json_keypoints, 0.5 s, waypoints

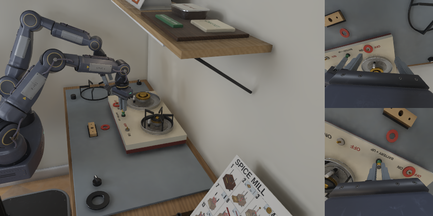R 583 10 126, 1 -1 -100, -51 86 -1, 13. L 545 200 199, 25 -9 -96, 34 94 0, 96. Base. Camera 348 -1190 827, 31 81 -50, 94 -33 4
{"right": {"points": [582.1, 11.1, 246.2, 591.1, -3.9, 126.4, 574.6, 24.4, 126.1]}, "left": {"points": [514.7, 210.4, 314.4, 564.3, 254.4, 198.9, 525.1, 145.6, 198.5]}, "base": [0.0, 0.0, 0.000]}

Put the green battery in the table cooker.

{"right": {"points": [582.3, 10.7, 233.3, 589.7, -1.8, 113.3, 575.5, 22.8, 113.2]}, "base": [-0.3, 0.2, 0.000]}
